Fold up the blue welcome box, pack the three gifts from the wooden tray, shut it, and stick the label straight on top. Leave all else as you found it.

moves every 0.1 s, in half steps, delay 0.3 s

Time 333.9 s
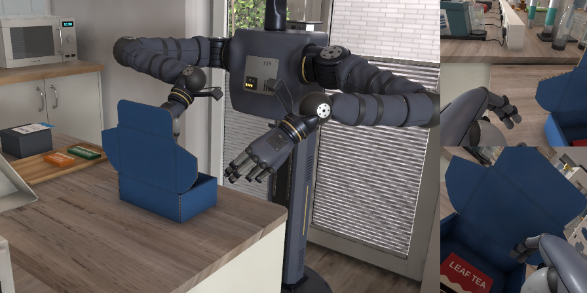C519 R460597530487597482445477420075t515502624i524591625m507592625r490540566l479539559e425546618 L511594483442576529545500589026t515474624i523432625m506433625r490460566l478461559e626563518

R421500574506490497500e469496618
R420504576506492497500i500499500e480498614
R420506576507498495500t500505500i500497500m500497500l500500499e488502608
R420508576508504494500t500502500i500499500m500498500l501500500e495504604
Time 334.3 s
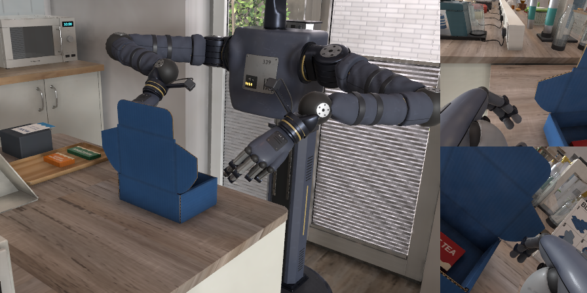C519 R443598547491598484451482415075t515502624i524591625m507591625r490540566l479539559e415546643 L511594483442576529545500589026t515474624i523432625m506433625r490460566l478461559e626563518

R421510574507506495500t500504500i500498500m500498500e503500595
R421512574507506495500t500499500i499500500l500500501
R421512574508506494500t500499500i499500500
R420512573510506495500t500499500i500500501
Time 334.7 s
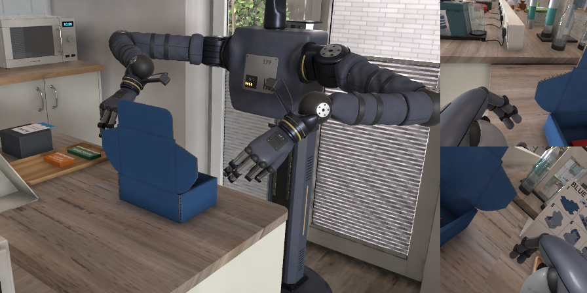C519 R426600563494599489449487415070t515505624i524589625m507589625r490540566l479539559e414546666 L511594483442577529545500589026t515474624i523432625m506433625r490460566l478461559e626564518

R420512573508506497500t500501500i501500500
R421512574507506495500t500499500e520500564
R421512574508506494500t500504500i500498500m500498500l500500499
R427512568507506495500t500500499i499500500m499500500
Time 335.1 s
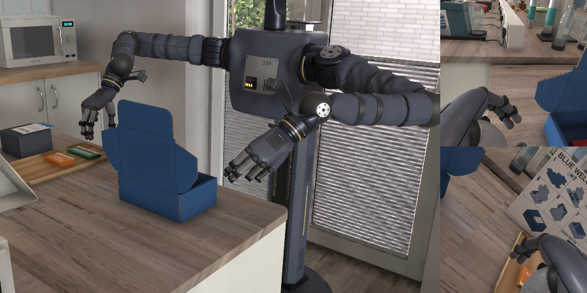C519 R408602579497600495445494416070t515504625i524589626m507589625r490540566l478539560e417548683 L511594483442576529545500589026t515474624i523432625m506433625r490460566l478461559e626564518

R455508543t500506500i499498500m500497500
R484502515t500499500i500500499m500499500l501500500
Ri501500500m501500500
Rt500498500m500501500
